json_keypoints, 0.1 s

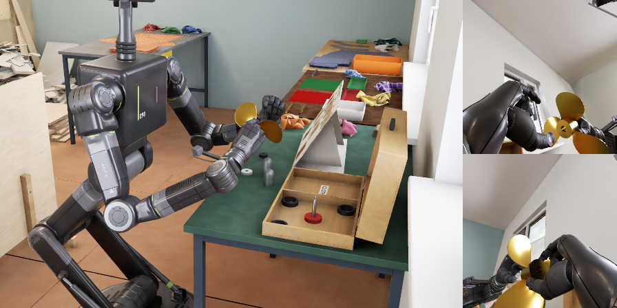R 431 7 1057, -4 99 -16, 39 17 91, 19, tips 20 23 125, 14 70 125, 6 45 62, -10 43 56, -22 42 51. L 427 132 1074, 13 -99 -10, -15 8 -99, 39, tips 15 -10 124, 15 -84 125, 6 -43 74, -10 -40 66, -22 -39 60. Base. Camera 875 -1418 1556, -32 88 -36, 94 34 2
{"right": {"points": [436.4, -110.8, 1077.0, 423.4, 4.1, 1039.5, 438.6, 10.8, 1075.1], "thumb": [19.7, 23.2, 124.7], "index": [14.4, 69.7, 124.8], "middle": [6.3, 45.2, 62.4], "ring": [-10.0, 43.3, 55.8], "little": [-21.6, 41.9, 50.8]}, "left": {"points": [411.6, 250.1, 1085.9, 422.9, 134.0, 1044.7, 431.9, 129.4, 1103.1], "thumb": [15.3, -9.6, 124.2], "index": [15.3, -84.1, 125.5], "middle": [6.1, -43.5, 74.2], "ring": [-9.8, -40.4, 66.4], "little": [-21.7, -38.9, 60.0]}, "base": [0.0, 0.0, 0.000]}

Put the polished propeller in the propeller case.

{"right": {"points": [441.6, -107.5, 1072.7, 429.7, 11.4, 1056.5, 438.9, 12.9, 1078.9], "thumb": [21.5, 61.3, 109.7], "index": [20.5, 37.2, 111.2], "middle": [6.1, 44.5, 63.0], "ring": [-10.1, 43.0, 55.7], "little": [-20.9, 41.1, 51.5]}, "left": {"points": [417.8, 248.9, 1074.3, 425.0, 129.7, 1042.4, 430.4, 128.9, 1101.0], "thumb": [15.4, -9.5, 124.2], "index": [15.0, -83.3, 125.5], "middle": [6.1, -43.1, 74.6], "ring": [-9.9, -40.5, 65.8], "little": [-21.5, -38.9, 60.1]}, "base": [0.1, 0.1, 0.000]}
